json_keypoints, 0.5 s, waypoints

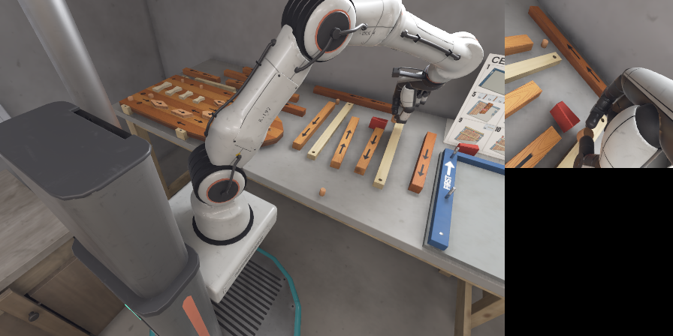R 669 -300 937, 1 -1 -100, 94 35 1, 6, tips 24 46 155, 26 82 157, 9 64 91, -14 59 81, -31 59 73. Base. Camera -234 -299 1409, 60 41 -69, 55 -83 -1
{"arm": {"points": [667.4, -299.0, 1056.5, 656.6, -304.3, 936.4, 680.6, -295.4, 936.6], "thumb": [24.2, 46.0, 154.9], "index": [25.7, 81.9, 157.3], "middle": [9.2, 63.9, 90.9], "ring": [-14.5, 59.4, 80.9], "little": [-31.1, 58.7, 73.5]}, "base": [0.0, 0.0, 0.000]}

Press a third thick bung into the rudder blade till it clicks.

{"arm": {"points": [620.2, -180.4, 1056.3, 611.6, -184.8, 936.2, 630.2, -177.4, 936.3], "thumb": [25.3, 56.0, 150.9], "index": [27.5, 72.0, 152.4], "middle": [9.2, 63.6, 89.6], "ring": [-15.0, 61.2, 79.5], "little": [-31.0, 59.7, 72.8]}}
